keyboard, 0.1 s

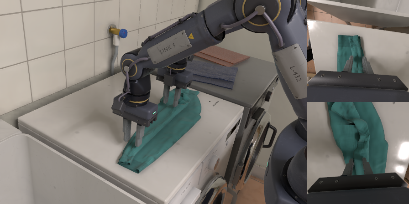R 108 481 895, 0 100 0, 86 0 -51, 28. L -10 480 656, 0 100 0, -86 0 51, 28. Base. Camera 525, 5 48 88, 100 -10 0

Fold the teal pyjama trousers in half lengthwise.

-
